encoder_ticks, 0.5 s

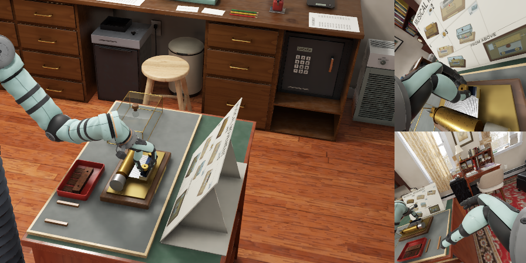R joints 18 71 -14 132 -110 38 -115, 412 -136 1079, -5 91 -41, 99 1 -10, 81, tips 13 -10 103, 18 89 104, 3 90 105. L joints 32 18 6 95 29 -131 102, 523 398 900, 0 0 -100, -44 -90 0, 15, tips 14 -24 104, 18 -50 105, 4 -52 105. Torso joints 274. Base. Camera 1328 -485 1894, -46 67 -58, 80 59 4
2251,2861,1888,3547,801,2482,742,81,13,-10,103,18,89,104,3,90,105,2414,2250,2115,3133,2377,557,3209,15,14,-24,104,18,-50,105,4,-52,105,274,0,0,2048

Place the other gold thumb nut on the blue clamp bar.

2250,2860,1888,3546,802,2481,741,81,13,-10,103,18,89,104,3,90,105,2297,2519,2061,3188,2764,987,2510,0,13,-35,101,18,-42,103,4,-47,103,275,0,0,2048
